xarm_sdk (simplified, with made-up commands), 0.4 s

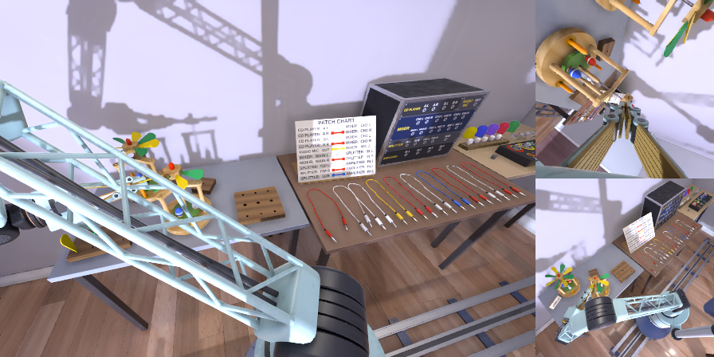R 718 -6 252, -21 -97 -11, 46 -20 87, 1. Base. Camera 33 143 722, 48 -60 -64, -78 -62 0
arm.set_servo_cartesian([717.6, -5.8, 252.0, 97.2, 29.1, -8.8])
arm.set_gripper_position(5)
base.move(0.0, 0.0, 0.0)

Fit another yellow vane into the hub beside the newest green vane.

arm.set_servo_cartesian([696.8, -2.6, 252.8, 97.9, 29.3, 2.0])
arm.set_gripper_position(0)
